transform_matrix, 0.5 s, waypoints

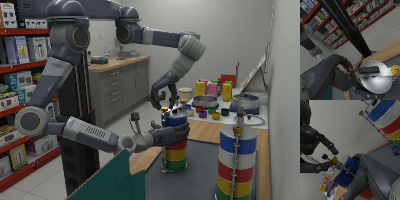R 372 -24 205, -12 99 0, 99 12 0, 96, tips 15 -24 117, 21 117 117, 4 117 119, -12 118 115, -29 114 95. L 365 -66 291, 6 1 -100, 99 11 6, 29, tips 16 -25 124, 24 -70 125, 6 -68 125, -9 -41 62, -21 -39 57. Base. Camera 660 -882 575, -38 88 -29, 92 39 -2
right matrix: 0.005 0.992 -0.124 0.372 -0.004 0.124 0.992 -0.024 1.000 -0.005 0.005 0.205; gripper: 0.096; thumb: 0.015 -0.024 0.117; index: 0.021 0.117 0.117; middle: 0.004 0.117 0.119; ring: -0.012 0.118 0.115; little: -0.029 0.114 0.095
left matrix: -0.107 0.993 0.059 0.365 0.994 0.106 0.011 -0.066 0.005 0.060 -0.998 0.291; gripper: 0.029; thumb: 0.016 -0.025 0.124; index: 0.024 -0.070 0.125; middle: 0.006 -0.068 0.125; ring: -0.009 -0.041 0.062; little: -0.021 -0.039 0.057
base: 0.000 0.000 0.000

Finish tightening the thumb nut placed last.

right matrix: 0.006 0.992 -0.124 0.372 -0.002 0.124 0.992 -0.023 1.000 -0.005 0.003 0.205; thumb: 0.015 -0.023 0.117; middle: 0.004 0.118 0.119
left matrix: -0.428 0.902 0.052 0.365 0.904 0.428 0.022 -0.065 -0.003 0.057 -0.998 0.285; gripper: 0.018; thumb: 0.015 -0.029 0.124; index: 0.024 -0.062 0.126; middle: 0.006 -0.064 0.125; ring: -0.010 -0.040 0.066; little: -0.021 -0.039 0.060
